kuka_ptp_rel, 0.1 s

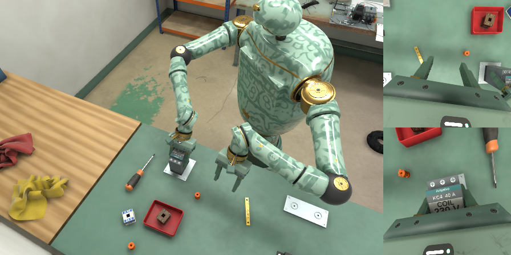R joints 92 3 -105 79 -129 62 29, 543 93 65, 36 29 -89, 64 -77 0, 56. L joints 78 64 -71 130 104 -122 -47, 438 302 159, 33 19 -92, 48 -88 -1, 65. Torso joints 334. Base. Camera 699 627 1006, -24 -57 -79, -91 42 -2

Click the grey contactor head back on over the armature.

R: PTP_REL {A1 -0.12, A2 0.06, A3 0.01, A4 -0.24, A5 0.13, A6 -0.15, A7 -0.26}
R: GRIP(45.7)
L: PTP_REL {A1 0.02, A2 -0.08, A3 -0.02, A4 -0.10, A5 0.01, A6 -0.03, A7 -0.02}
